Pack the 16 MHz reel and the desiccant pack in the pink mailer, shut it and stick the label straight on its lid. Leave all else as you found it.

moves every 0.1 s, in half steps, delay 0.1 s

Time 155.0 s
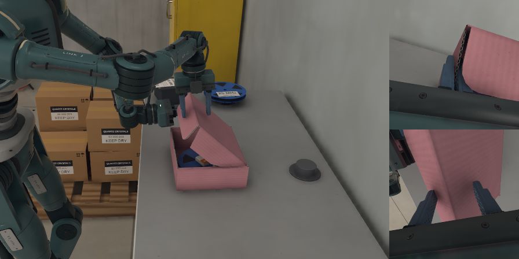C529 R510641529509600501599491513060e474585460 L513649557598491516516496401003e433624611

hold
R518530499499502486497 L495494492496504500521
R524540500499504480500
R524538498 L495492490496506502500
R510526503501502492500 L494494492
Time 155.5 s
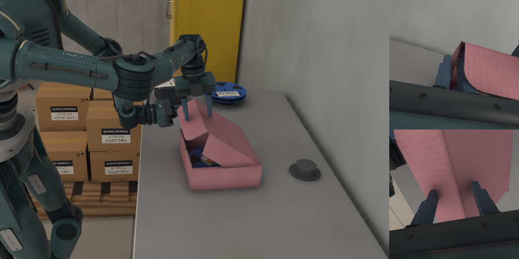C529 R513644528515599501598485512057e474586460 L512649557598490516515495401017e432624611

L469498490e492498505
R504512504501502492496 L439500488500502502509e481502509
R508514501501502490500 L424498505508504503500e470496530
R510516499501502488495 L428498531518508507500e463480554
R512518495501502482500 L452494563533510510500e461452579
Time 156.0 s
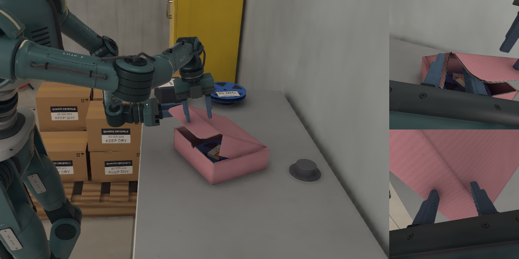C529 R513645530519598502597481512049e474587460 L500649557599492513513501401033e429624614

R508520495501502478497 L480492587545514513500e460428589
R500520496502500476500 L501494586553516515500e465420580
R494520498502500476500 L512498569557516516500e472426560
R490524499503500478500 L521500551557514516500
R488528499502500476500 L527502538557516516500
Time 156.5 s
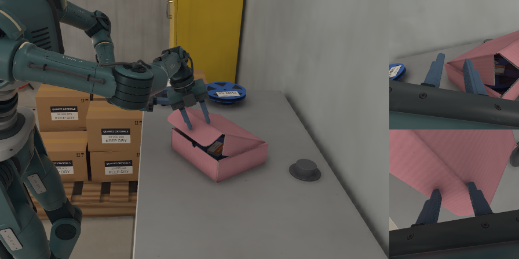C529 R513650529538593503592462511046e473589455 L498647577600502499498546411032e419606634

R486532499502500476500 L528502530557516516500
R486534501504498476500 L530502528555514515500
R488534501504498476500 L530504526555514515500e503462512
R488534499502500476503 L532504526557516514500e507460510
R490530501503500478500 L532502528557516514500e506462508
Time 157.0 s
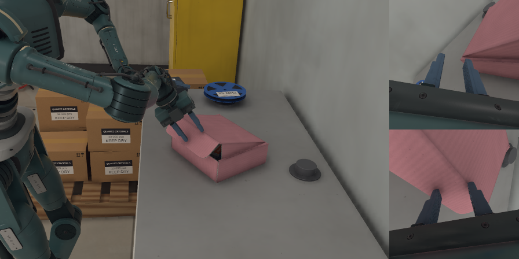C529 R509658528558581506581442510046e472595453 L506648585597520490478583448032e417594640

R492528501503498482500 L530502528555514515500e508466505
R496524500501500486500 L526502526551512515500e512470501
R498520498 L521502523545512513500e512474499
R498510498499500512500 L513500513526508506500e508482499
R496502498496500532507
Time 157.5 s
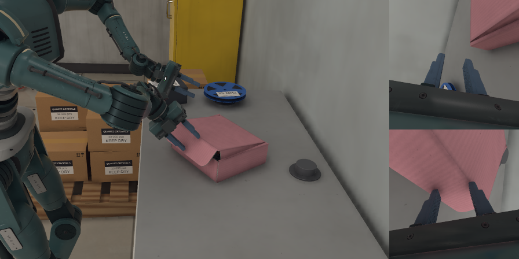C529 R508665528567574507573433509049e470601453 L513648592593537491463593493032e419586641

R496500498494500538500
R492504499494502538508
R490506499496502538500
R490508499496500538500
R492510499494500536500
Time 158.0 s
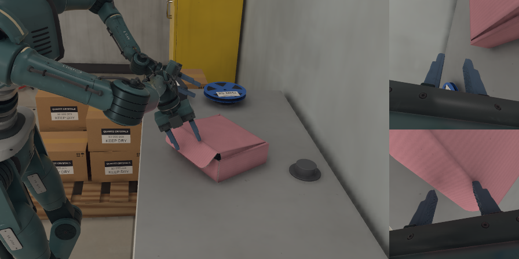C529 R505665528538593504592462510060e471598454 L513648592593537491463593495032e420585641

R494512498494502536500
R494514498496502532500
R496516498498500528503
R498518500497500522500
R498522498497500516500
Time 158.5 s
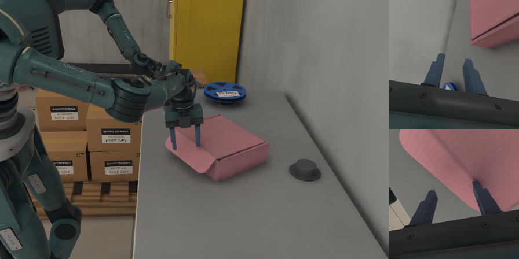C529 R504668528509600501599491511063e471598459 L513648592593537491463593495032e420585641

hold
R500518498498500506467
R500492496
R499460490502502506460
R522444469516504503460
